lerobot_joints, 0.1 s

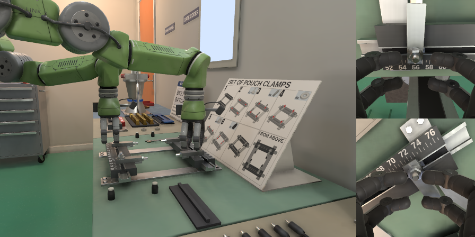R joints -14 19 53 13 32 -103 169, 600 -74 55, 0 0 -100, -55 -84 0, 16, tips 18 -17 129, 18 15 129, -18 15 129, -18 -15 129. L joints -23 -44 74 69 138 122 -112, 368 78 54, 0 0 -100, -5 -100 0, 32, tips 18 24 131, 18 -24 130, -18 -24 130, -18 24 130. Torso joints 758. Base. Camera 323 -712 273, 33 93 -18, 94 -33 1
{"right_j1.pos": -13.6, "right_j2.pos": 19.1, "right_j3.pos": 53.2, "right_j4.pos": 13.5, "right_j5.pos": 32.0, "right_j6.pos": -103.0, "right_j7.pos": 168.9, "right_grip.pos": 12, "right_thumb_x.pos": 18.5, "right_thumb_y.pos": -16.7, "right_thumb_z.pos": 129.4, "right_index_x.pos": 18.4, "right_index_y.pos": 14.8, "right_index_z.pos": 129.1, "right_middle_x.pos": -18.4, "right_middle_y.pos": 14.9, "right_middle_z.pos": 129.0, "right_ring_x.pos": -18.4, "right_ring_y.pos": -14.7, "right_ring_z.pos": 128.9, "left_j1.pos": -23.0, "left_j2.pos": -43.7, "left_j3.pos": 73.5, "left_j4.pos": 69.2, "left_j5.pos": 137.6, "left_j6.pos": 122.4, "left_j7.pos": -111.9, "left_grip.pos": 25, "left_thumb_x.pos": 18.3, "left_thumb_y.pos": 24.2, "left_thumb_z.pos": 130.7, "left_index_x.pos": 18.4, "left_index_y.pos": -23.7, "left_index_z.pos": 130.4, "left_middle_x.pos": -18.4, "left_middle_y.pos": -24.2, "left_middle_z.pos": 130.5, "left_ring_x.pos": -18.4, "left_ring_y.pos": 24.1, "left_ring_z.pos": 130.1, "t1.pos": 758.5, "forward.pos": 0.0, "left.pos": 0.0, "turn_left.pos": 0.0}

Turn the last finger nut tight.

{"right_j1.pos": -13.3, "right_j2.pos": 17.9, "right_j3.pos": 53.2, "right_j4.pos": 15.4, "right_j5.pos": 32.5, "right_j6.pos": -104.1, "right_j7.pos": 155.6, "right_grip.pos": 18, "right_thumb_x.pos": 18.5, "right_thumb_y.pos": -18.9, "right_thumb_z.pos": 130.9, "right_index_x.pos": 18.4, "right_index_y.pos": 18.8, "right_index_z.pos": 131.1, "right_middle_x.pos": -18.4, "right_middle_y.pos": 18.9, "right_middle_z.pos": 130.3, "right_ring_x.pos": -18.4, "right_ring_y.pos": -18.8, "right_ring_z.pos": 130.2, "left_j1.pos": -23.0, "left_j2.pos": -43.7, "left_j3.pos": 73.5, "left_j4.pos": 69.2, "left_j5.pos": 137.6, "left_j6.pos": 122.4, "left_j7.pos": -111.9, "left_grip.pos": 26, "left_thumb_x.pos": 18.3, "left_thumb_y.pos": 24.1, "left_thumb_z.pos": 130.6, "left_index_x.pos": 18.4, "left_index_y.pos": -23.8, "left_index_z.pos": 130.3, "left_middle_x.pos": -18.4, "left_middle_y.pos": -23.4, "left_middle_z.pos": 130.7, "left_ring_x.pos": -18.4, "left_ring_y.pos": 24.3, "left_ring_z.pos": 130.1, "t1.pos": 758.5, "forward.pos": 0.0, "left.pos": 0.0, "turn_left.pos": 0.0}
